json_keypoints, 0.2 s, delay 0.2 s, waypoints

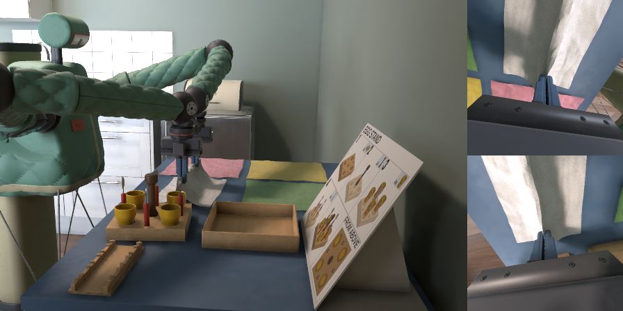R 630 -281 68, 0 0 -100, 99 12 0, 2. L 606 -83 69, 0 0 -100, -99 -13 0, 2. Base. Camera 1048 -1465 419, -21 95 -22, 97 22 2
{"right": {"points": [630.2, -280.1, 188.3, 619.3, -281.9, 68.3, 641.1, -279.3, 68.3]}, "left": {"points": [606.7, -83.4, 188.9, 595.5, -84.6, 68.9, 617.3, -81.9, 68.9]}, "base": [0.0, 0.0, 0.000]}

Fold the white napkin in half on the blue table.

{"right": {"points": [619.5, -282.9, 218.3, 610.5, -284.0, 98.2, 630.4, -281.8, 98.4]}, "left": {"points": [606.4, -83.9, 218.9, 596.0, -84.5, 98.9, 616.8, -82.0, 98.9]}, "base": [-0.2, 0.7, 0.000]}
